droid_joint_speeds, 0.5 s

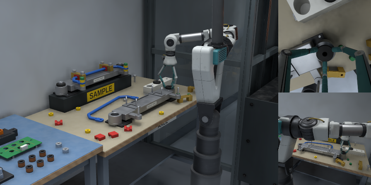R joints 118 84 -124 106 -90 82 -9, 418 -435 895, 0 0 -100, -87 -50 0, 45, tips 0 -29 198, 25 16 199, -24 15 199. Torso joints 341. Base. Camera -557 1728 1648, 46 -83 -32, -87 -49 0

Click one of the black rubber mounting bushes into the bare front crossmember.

[-0.06, -0.02, -0.02, -0.03, -0.01, -0.07, -0.01, 0.83, 0.000, 0.003, -0.002, -0.004, -0.003, -0.001, 0.004, -0.001, -0.003, 0.000, 0.000, 0.000, 0.000]
